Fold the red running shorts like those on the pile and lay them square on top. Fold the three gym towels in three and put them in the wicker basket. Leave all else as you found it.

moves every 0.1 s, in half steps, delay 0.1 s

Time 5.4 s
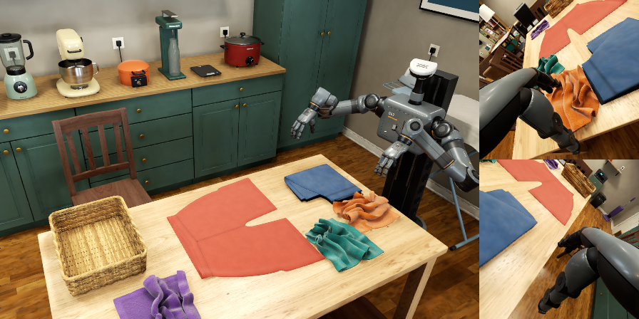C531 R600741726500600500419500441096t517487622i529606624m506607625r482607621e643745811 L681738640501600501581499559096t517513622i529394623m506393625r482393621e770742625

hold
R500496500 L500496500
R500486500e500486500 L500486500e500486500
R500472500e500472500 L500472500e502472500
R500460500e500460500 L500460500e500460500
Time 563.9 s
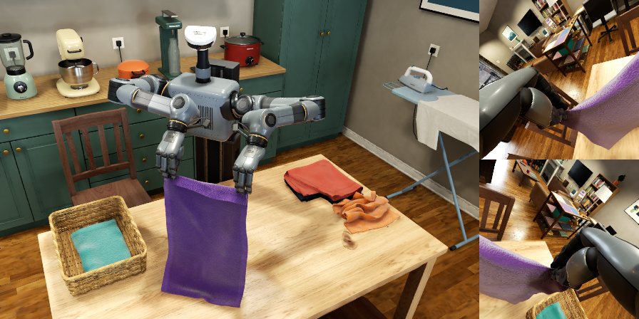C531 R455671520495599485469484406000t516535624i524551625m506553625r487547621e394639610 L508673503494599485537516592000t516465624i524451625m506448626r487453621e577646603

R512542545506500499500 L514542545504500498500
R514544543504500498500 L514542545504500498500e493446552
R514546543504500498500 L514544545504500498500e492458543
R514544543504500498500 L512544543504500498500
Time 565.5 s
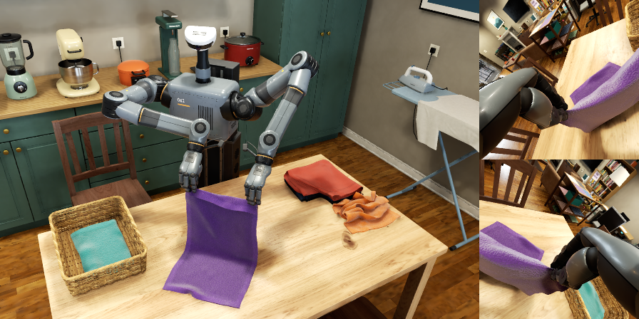C531 R466712558499600495468495405000t516535624i524551625m506553625r487547621e387654609 L520713541499600495537505593000t516465624i524451625m506448626r487453621e568616630

R513550537 L513550537e518520498
R513552537 L511550537e520524498
R511552537502500500500 L509552537502502498500
R509552535 L509552535
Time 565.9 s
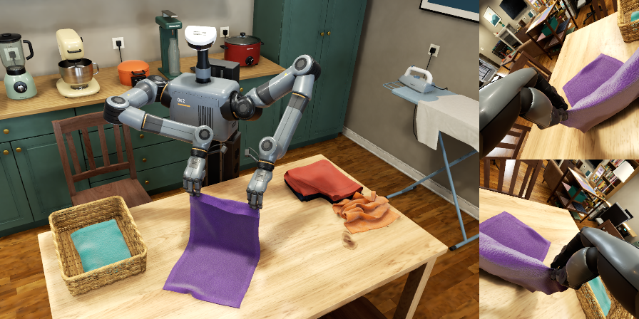C531 R469723566499600497468497405000t516535624i524551625m506553625r487547621e389659608 L523724549499600497537503593000t516465624i524451625m506448626r487453621e572620629

R509552535502500498500 L511552533502500500500
R511552535 L511552533502500500500
R511554533502500500500e512524497 L511552533502500498500
R511554533e518524496 L511552535
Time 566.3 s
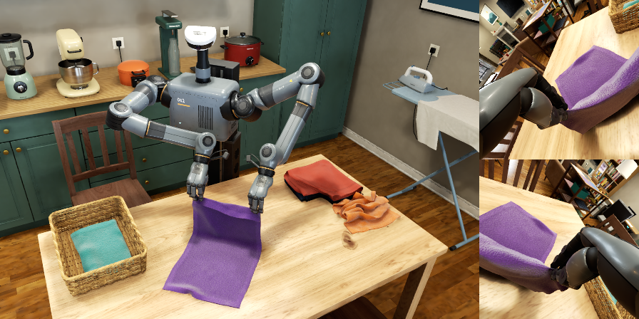C531 R471734573500600498468499405000t516535624i524551625m506553625r487547621e390665607 L525736557499600498537502593000t516465624i524451625m506448626r487453621e577627629

R509554533502500500500e516526498 L511554533502500500500
R511554535 L509554533502500500500
R511554533502500498500 L509554533502500498500
R509554533 L511554533502500498500
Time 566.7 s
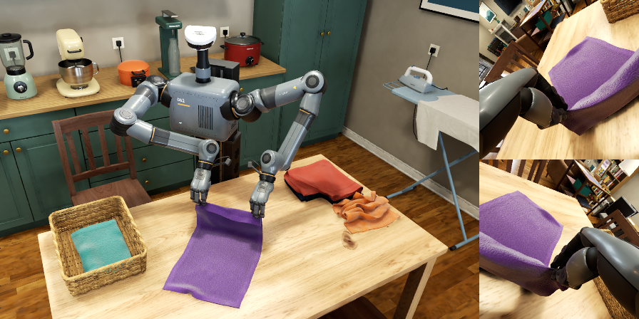C531 R474746581500600500468500405000t516535624i524551625m506553625r487547621e394671607 L527747564500600499537501593000t516465624i524451625m506448626r487453621e581634627

R509554533 L511554535
R509554535e522528500 L511552533
R511554533500498500500 L511552533
R509550531 L509550531
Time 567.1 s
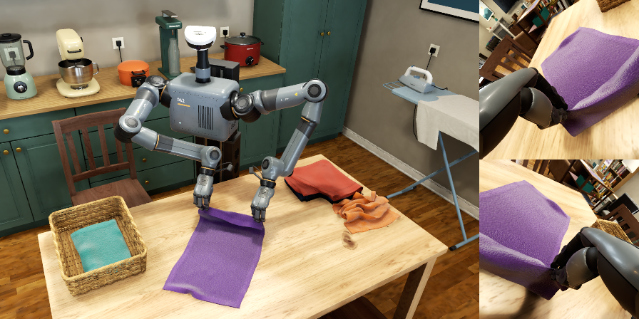C531 R476757588501600500468501405000t516535624i524551625m506553625r487547621e398678607 L529759571501600500537500593000t516465624i524451625m506448626r487453621e582639622

R508542527 L508542527
R504534520 L506534521
R503524514 L505524514
R503514510 L503514510
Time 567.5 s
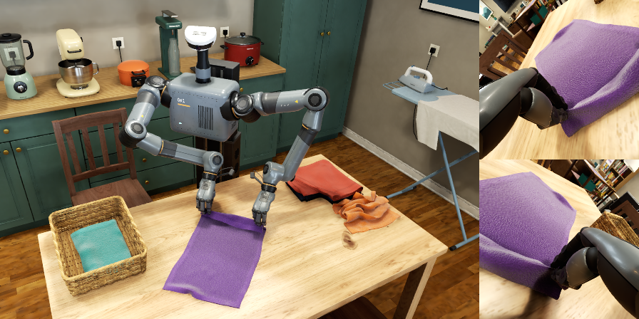C531 R478767593501600500469500405000t516535624i524551625m506553625r487547621e402684608 L531768577501600500538500593000t516465624i524451625m506448626r487453621e583645616

R502506504 L502506504
hold
hold
hold
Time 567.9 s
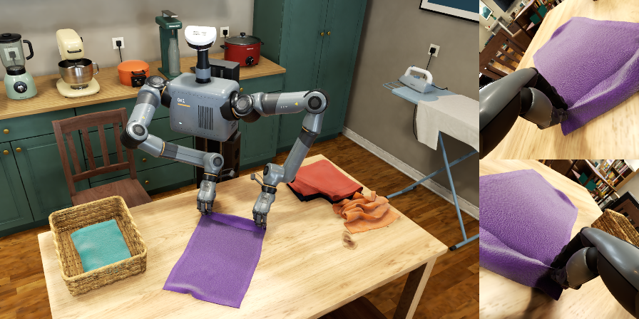C531 R478769595501600500469501405000t516535624i524551625m506553625r487547621e402686608 L532770578501600500537500593000t516465624i524451625m506448626r487453621e583646615

hold
R500496500t505535484i498480490m500489494r500501500 L500498500t505465484r500499500
Rt504524491i499490495m500497497r499507501 L500496500t503476490i499510495m500504496r499493501
R500496502t502501498i501510500m500511500r498518501 L500494502t501499498i501490500m500488500r498480502
R500494502t501485500i502520500m500521500r498526500 L500494502t500516500i502479501m500479500r497472501
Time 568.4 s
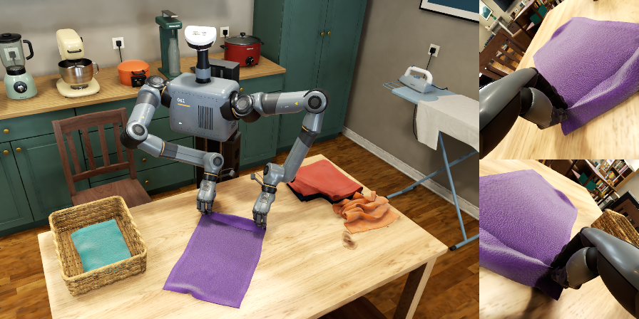C531 R478768595501600500469501405001t516536624i524552625m506555625r487551622e402685608 L532770578501600500537500593000t516464624i524449625m506446625r487449622e583646615

R500494502t501480500i502523499m500517499r498521500 L500494502t501521500i502476499m500482499r498481499
R502494502i502518500m500514500r499510499e504492496 Lm500486499r499491498
Rt500492500i501508500m500505500r500504499 L500496502t500507500i501492499r500497499
R502496502t500498500 L500494502i500498500m500497500
